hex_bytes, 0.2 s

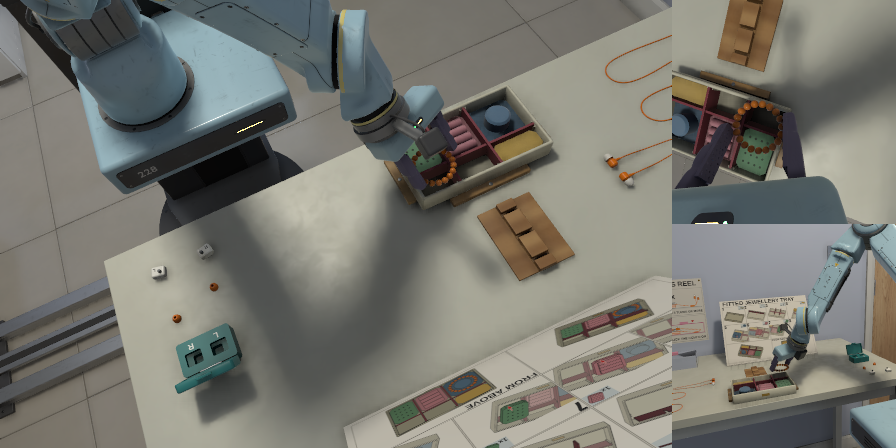R 30 570 343, 43 83 -34, -62 0 -78, 60. Base. Camera 1419, -12 89 44, 99 13 0

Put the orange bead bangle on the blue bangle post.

85A5C585A8AF8006D4468800800800
